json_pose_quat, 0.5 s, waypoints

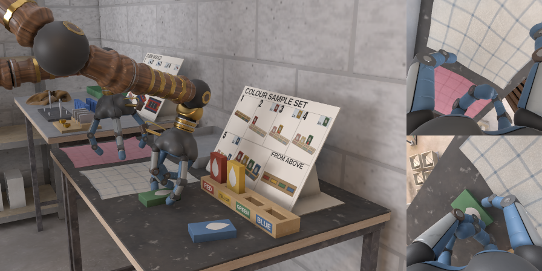R 601 -293 22, -38 -8 -92, 90 19 -39, 0, tips 0 20 148, 37 0 179, 0 -23 108, -60 0 179. L 531 4 73, 11 2 -99, -8 -100 -3, 94, tips 0 139 161, 67 0 179, 0 26 113, -67 0 179. Base. Camera 374 -1431 487, 28 92 -26, 96 -30 -1
{"right": {"position": [0.601, -0.293, 0.022], "rotation": [0.126, -0.616, -0.762, 0.156], "gripper": 0.000, "thumb": [0.000, 0.020, 0.148], "index": [0.037, 0.000, 0.179], "middle": [0.000, -0.023, 0.108], "ring": [-0.060, 0.000, 0.179]}, "left": {"position": [0.531, 0.004, 0.073], "rotation": [0.012, -0.998, 0.041, -0.053], "gripper": 0.094, "thumb": [0.000, 0.139, 0.161], "index": [0.067, 0.000, 0.179], "middle": [0.000, 0.026, 0.113], "ring": [-0.067, 0.000, 0.179]}, "base": [0.000, 0.000, 0.000]}

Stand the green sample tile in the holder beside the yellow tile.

{"right": {"position": [0.601, -0.294, 0.021], "rotation": [0.125, -0.616, -0.762, 0.155], "thumb": [0.000, 0.030, 0.135], "index": [0.031, 0.000, 0.180], "middle": [0.000, -0.025, 0.111], "ring": [-0.054, 0.000, 0.180]}, "left": {"position": [0.531, 0.004, 0.074], "thumb": [0.000, 0.138, 0.161], "middle": [0.000, 0.026, 0.114]}}
